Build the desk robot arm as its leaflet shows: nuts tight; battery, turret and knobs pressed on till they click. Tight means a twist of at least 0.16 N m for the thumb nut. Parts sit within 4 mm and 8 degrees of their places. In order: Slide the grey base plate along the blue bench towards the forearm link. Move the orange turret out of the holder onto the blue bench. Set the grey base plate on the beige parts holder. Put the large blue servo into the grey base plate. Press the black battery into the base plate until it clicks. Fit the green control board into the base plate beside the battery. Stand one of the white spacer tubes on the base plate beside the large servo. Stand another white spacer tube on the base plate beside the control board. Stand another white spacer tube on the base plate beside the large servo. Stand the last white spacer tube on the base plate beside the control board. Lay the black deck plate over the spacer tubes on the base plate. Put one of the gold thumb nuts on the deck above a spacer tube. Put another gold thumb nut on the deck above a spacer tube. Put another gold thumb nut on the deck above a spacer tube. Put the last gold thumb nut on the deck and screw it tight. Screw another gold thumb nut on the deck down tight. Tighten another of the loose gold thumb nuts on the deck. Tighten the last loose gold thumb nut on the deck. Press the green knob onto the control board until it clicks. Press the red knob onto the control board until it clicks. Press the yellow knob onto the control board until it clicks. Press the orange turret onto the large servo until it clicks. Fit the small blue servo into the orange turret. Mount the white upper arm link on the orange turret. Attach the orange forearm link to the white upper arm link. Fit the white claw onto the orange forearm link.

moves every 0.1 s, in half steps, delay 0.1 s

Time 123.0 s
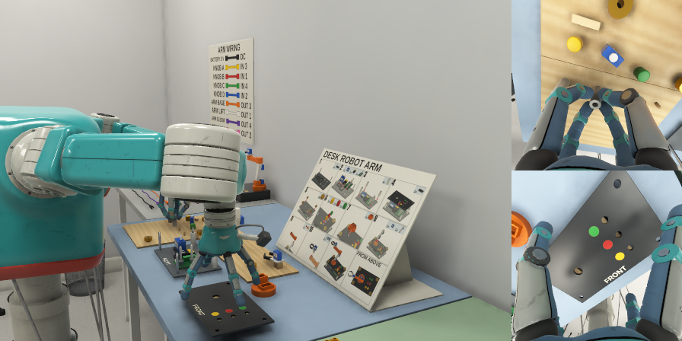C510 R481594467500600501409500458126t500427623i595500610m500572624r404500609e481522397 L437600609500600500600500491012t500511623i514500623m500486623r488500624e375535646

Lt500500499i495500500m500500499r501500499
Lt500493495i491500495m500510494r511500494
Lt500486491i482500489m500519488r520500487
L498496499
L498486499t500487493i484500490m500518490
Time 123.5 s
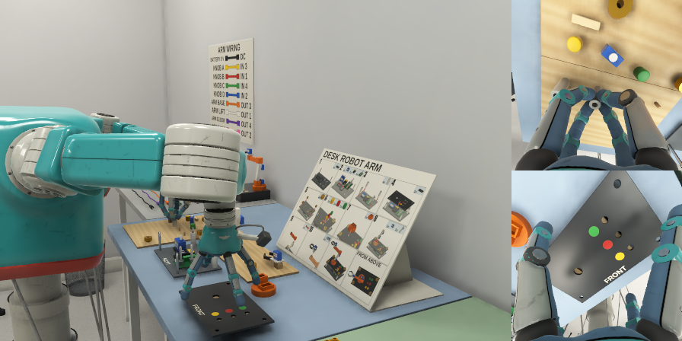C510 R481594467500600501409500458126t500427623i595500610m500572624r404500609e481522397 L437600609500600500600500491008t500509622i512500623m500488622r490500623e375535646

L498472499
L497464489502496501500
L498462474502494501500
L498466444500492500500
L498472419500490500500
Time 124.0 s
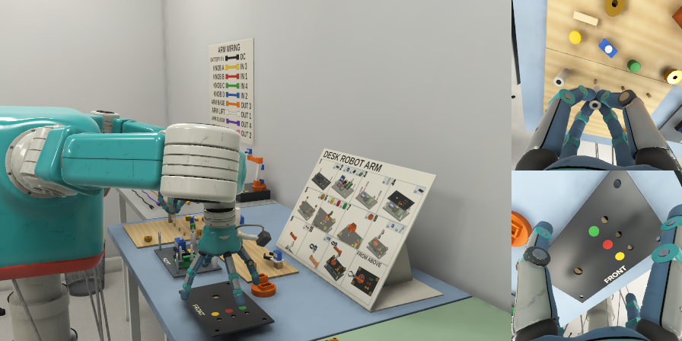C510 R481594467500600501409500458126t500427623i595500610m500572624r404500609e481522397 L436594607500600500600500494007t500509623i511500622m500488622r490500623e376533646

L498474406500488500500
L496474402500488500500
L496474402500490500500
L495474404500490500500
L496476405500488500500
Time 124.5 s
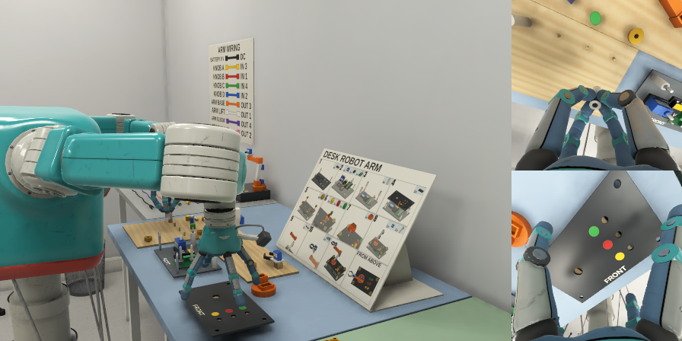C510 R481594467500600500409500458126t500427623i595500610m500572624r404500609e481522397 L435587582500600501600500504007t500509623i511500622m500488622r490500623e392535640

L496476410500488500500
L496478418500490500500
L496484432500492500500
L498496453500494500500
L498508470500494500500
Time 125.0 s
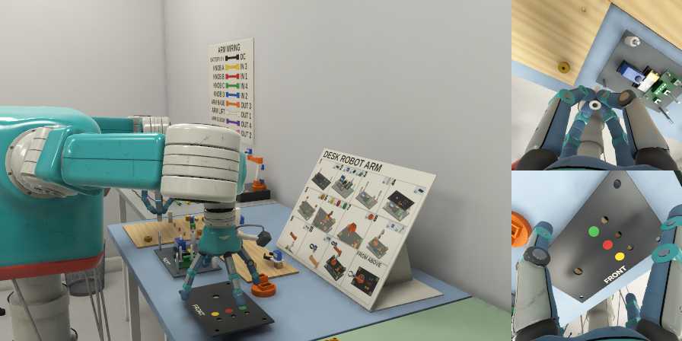C510 R481594467500600500409500458126t500427623i595500610m500572624r404500609e481522397 L435582559500600501599500513007t500509623i511500622m500488622r490500623e412535627

L499516486
L498516495
L498510499
hold
hold
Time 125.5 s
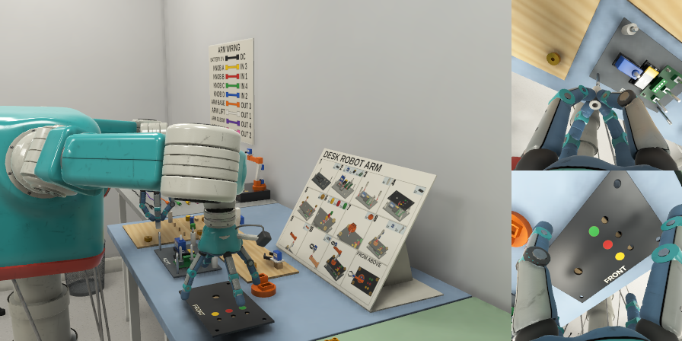C510 R481594467500600501409500458126t500427623i595500610m500572624r404500609e481522397 L434585555500600501599500516007t500509623i511500622m500488622r490500623e414538624

Lt500488493m499517490
hold
L501500498501500503500m499517490
L503504499503500504500i484500490m499517490
L504506497504500505500m499517490
L503506499503500504500m499517490
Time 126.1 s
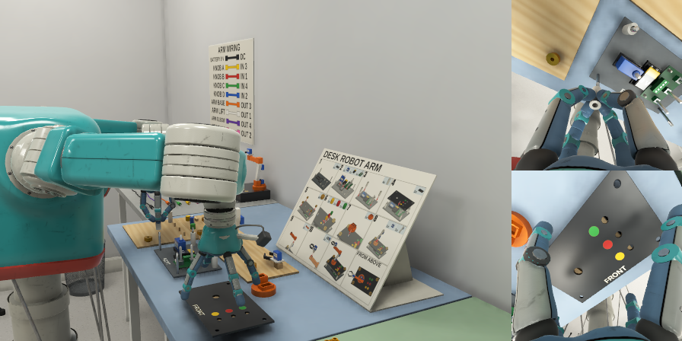C510 R481594467500600501409500458126t500427623i595500610m500572624r404500609e481522397 L435586555498600502599502516007t500509623i511500622m500488622r490500623e415538624

L501504498m499517490
L500506500m498517490
L498508499m498517490
L498508499m498517490
L498506499m498517490
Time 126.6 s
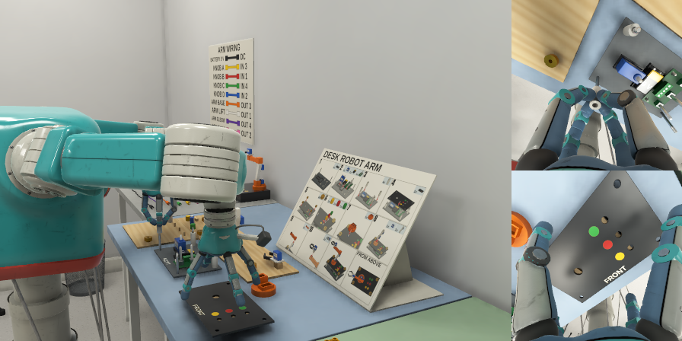C510 R481594467500600501409500458126t500427623i595500610m500572624r404500609e481522397 L435588555496600503599503516007t500509623i511500622m500488622r490500623e415540623

Lm498517490
L500500500m498517490
Lm498517490
L498498499m498517490
Lm498517490
L498500499m498517490
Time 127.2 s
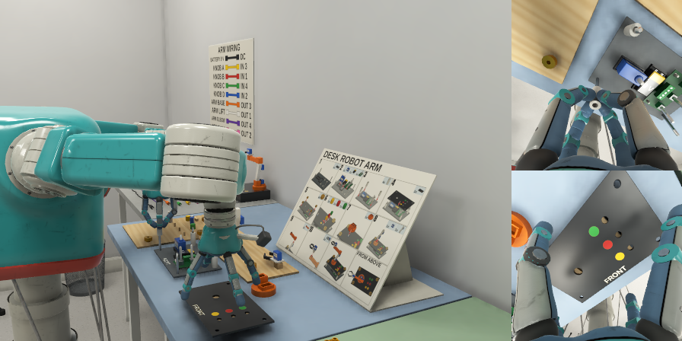C510 R481594467500600501409500458126t500427623i595500610m500572624r404500609e481522397 L435590555496600503599503516007t500509623i511500622m500488622r490500623e415540623

L498512499m498517490e500500500
L498526499m498517490e498510499
L499534502m498517490
L497538501m498517490
L498532499m498517490
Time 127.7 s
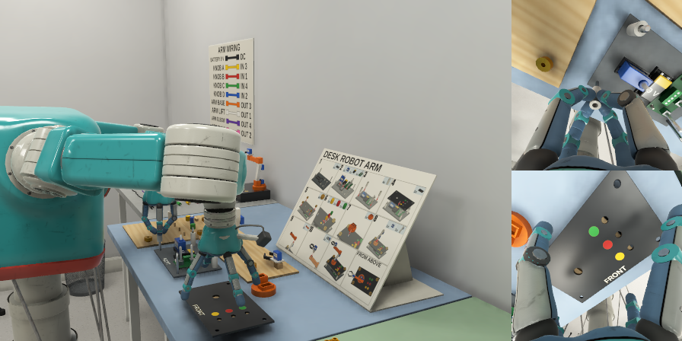C510 R481594467500600501409500458126t500427623i595500610m500572624r404500609e481522397 L435595555496600503599503516007t500509623i511500622m500488622r490500623e415543623

L498522499t500491495i488500493m498513493r515500492
Lt500497499i496500498m499505498r505500498
Lt500501500i501500500m500499500r499500500
L500498500t500502500i502500500m500498500r498500500
L500500500502500501500t500503500i503500500m500497500r497500500
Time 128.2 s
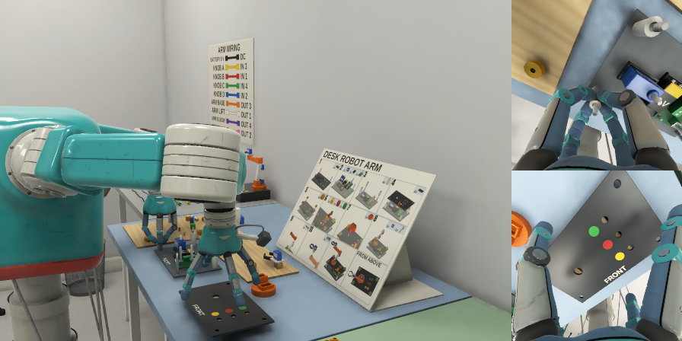C510 R481594467500600501409500458126t500427623i595500610m500572624r404500609e481522397 L435600555496600503599503516009t500510623i512500623m500487623r489500624e414546623

Lt500504500i504500500m500496500r496500500
Lt500505500i504500500m500495500r494500499
L498496499i502500501m500498501r496500500
hold
Lt500501500m500501500r499500500
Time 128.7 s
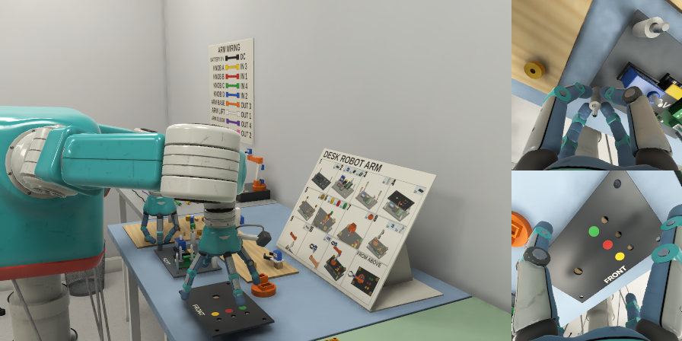C510 R481594467500600501409500458126t500427623i595500610m500572624r404500609e481522397 L435600555496600504599504516020t500516623i517500623m500482623r484500623e414546622

L498494499t500501500
L498480499
L499462502500502500500t500504500i503500500m500497500r497500500
L499448502498506499500t500503500
L498444508498510499500
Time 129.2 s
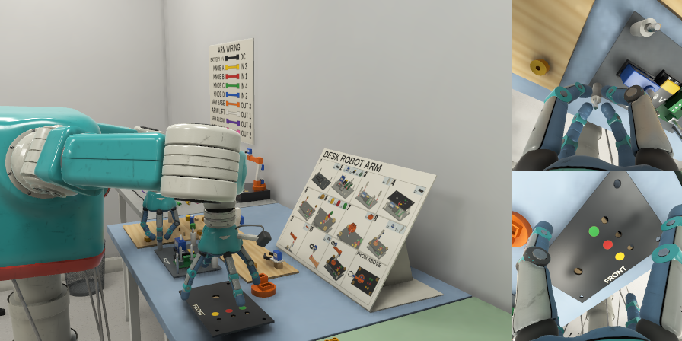C510 R481594467500600501409500458126t500427623i595500610m500572624r404500609e481522397 L435596555496600504599503515021t500518623i517500623m500483623r483500623e415543623

L496460537500518500500
L494478567500524500500
L492490591498530499500
L492494604497534501500
L490494608497534501500
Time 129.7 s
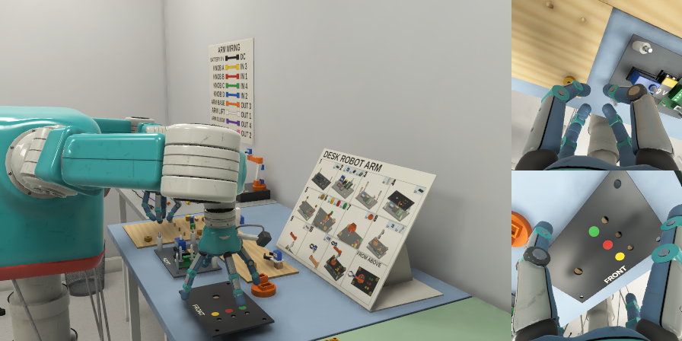C510 R481594467500600501409500458126t500427623i595500610m500572624r404500609e481522397 L434588569497600503600503496026t500520623i520500623m500480623r480500623e405536633

L491494611498534499500
L492494609499536497500
L492494609499536497500
L493494603498534499500
L491494597498532499500
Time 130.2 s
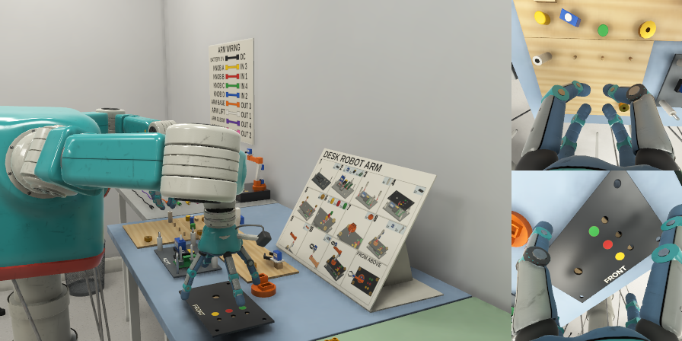C510 R481594467500600501409500458126t500427623i595500610m500572624r404500609e481522397 L433587598499600501594501465026t500520623i520500623m500480623r480500623e378530645

L492494582500528500500
L495494565500522500500
L496496546501516498500
L497498530501510498500
L498498512
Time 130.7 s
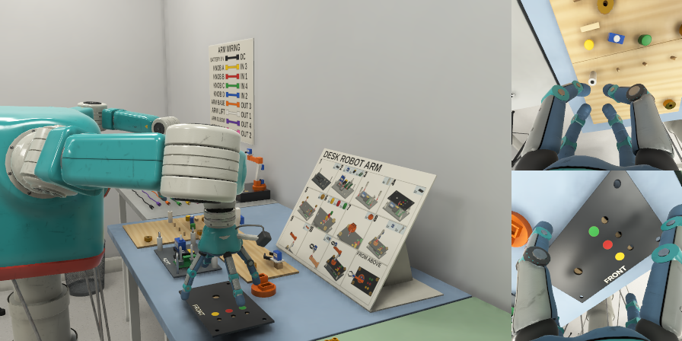C510 R481594467500600501409500458126t500427623i595500610m500572624r404500609e481522397 L431586619500600501583500444026t500520623i520500623m500480623r480500623e365525648

hold
hold
L500516500e504500500
L500536500
L502548501
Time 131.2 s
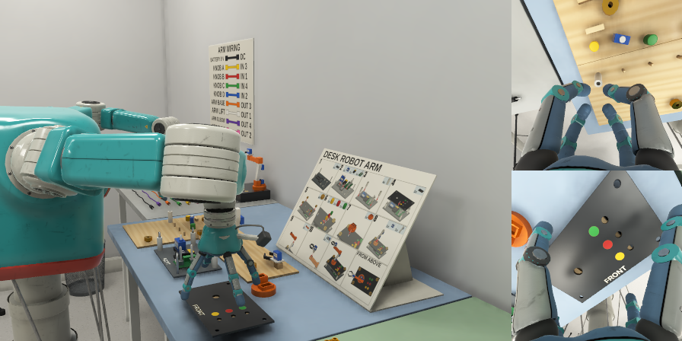C510 R481594467500600501409500458126t500427623i595500610m500572624r404500609e481522397 L431588621500600501582501443026t500520623i520500623m500480623r480500623e364525648

L500550500t500496500i495500500m500504500r504500500
L498542499t500495500i494500500m500505500r505500500
L498526499t500495500m500505500r505500500
L498510499t500495500i494500500m500506500r505500500
Lt500495500i494500500m500506500r505500500
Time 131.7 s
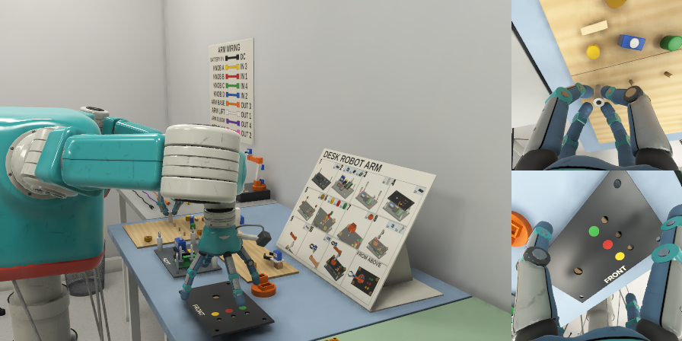C510 R481594467500600501409500458126t500427623i595500610m500572624r404500609e481522397 L431600621500600501582500443018t500516623i515500624m500484623r484500623e366531648

Lt500495500i494500500m500506500r505500500
Lt500495500i493500500m500506500r506500500
L500498500t500496498i493500497m500506497r506500497
Lt500490493i484500489m500516490r516500490
Lt500484489i476500482m500524483r524500483
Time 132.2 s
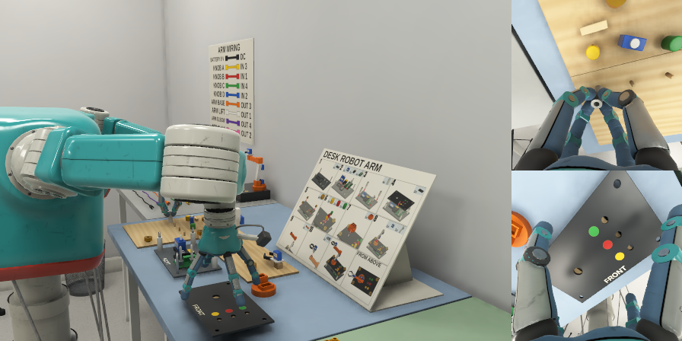C510 R481594467500600501409500458126t500427623i595500610m500572624r404500609e481522397 L431600621500600501582500443010t500511624i511500625m500488625r488500625e366531648

Lt500483489i474500481m500525482r525500482
L498494499i475500482
L498484499
L499472497
L503464486500502500500
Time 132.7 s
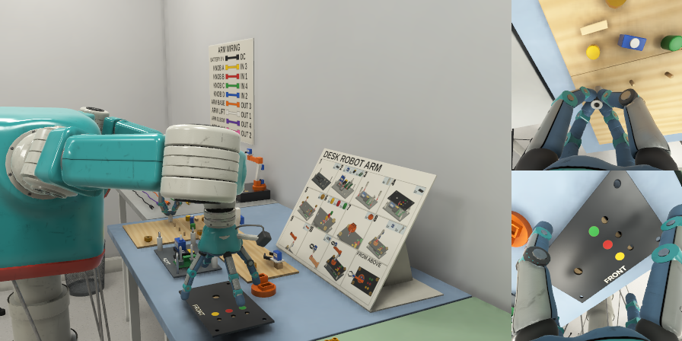C510 R481594467500600500409500458126t500427623i595500610m500572624r404500609e481522397 L431599621500600501582500443007t500510622i509500623m500490623r489500623e366530648

L506464467500504500500
L511472438500506500500
L517482414500508500500
L519486401500508500500
L519486397500508500500
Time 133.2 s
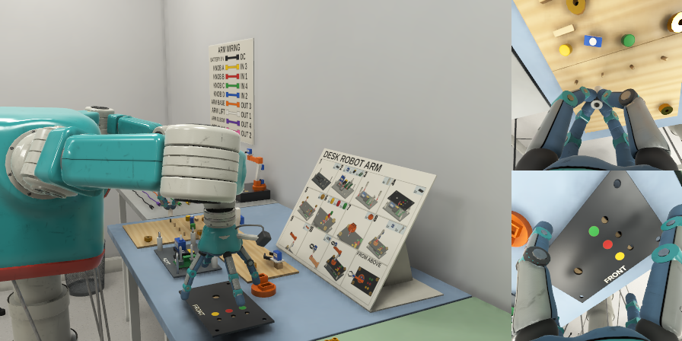C510 R481594467500600500409500458126t500427623i595500610m500572624r404500609e481522397 L434592608500600501579500439007t500510622i509500623m500490623r489500623e373530647

L519484397500506500500
L520484395500506500500
L522486396499508502500
L521486398499508502500e592504447
L519484397498508499500
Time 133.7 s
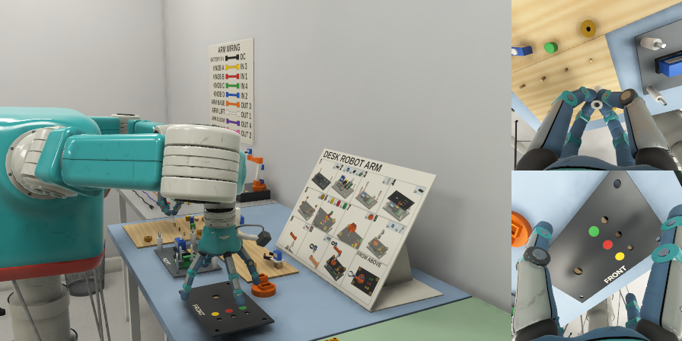C510 R481594467500600500409500458126t500427623i595500610m500572624r404500609e481522397 L440588580500600501575501434007t500510622i509500623m500490623r489500623e397535638

L519484397498508499500
L519486397500506500500
L519484397500506500500
L519484397498508499500
L521484398498508499500
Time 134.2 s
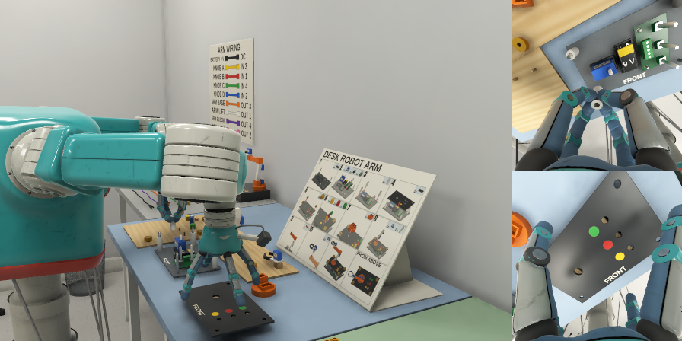C510 R481594467500600500409500458126t500427623i595500610m500572624r404500609e481522397 L445585552499600501570501429007t500510622i509500623m500490623r489500623e419535619

L521486398501508498500
L520486399501508498500
L516486411498506499500
L512488422498506499500
L510498444
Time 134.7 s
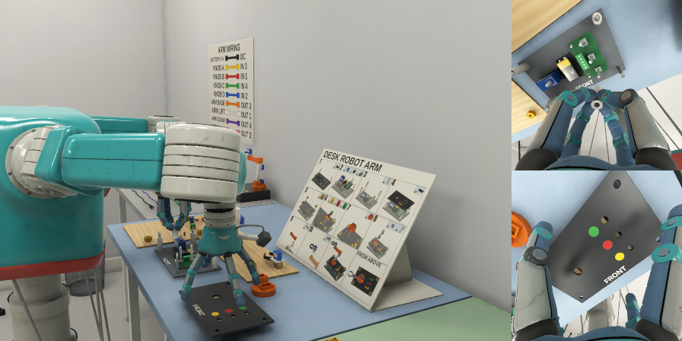C510 R481594467500600500409500458126t500427623i595500610m500572624r404500609e481522397 L451582525500600501565501424007t500510622i509500623m500490623r489500623e433533595

L506510463500504500500
L503516481
L499518493
L498512499
hold
